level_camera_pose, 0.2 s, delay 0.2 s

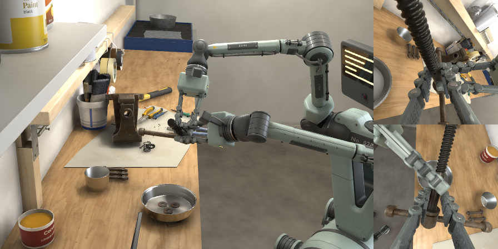R 16 486 1125, -17 77 -62, -97 -3 22, 23. L 12 484 1094, -73 36 58, 3 -83 55, 19. Camera 678, 2 39 92, 100 -5 0
R504621531483577438403497522023 L503621523427536558503417555019

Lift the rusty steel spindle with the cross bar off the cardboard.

R504621532483577438403497522042 L503619524427535558504416555000
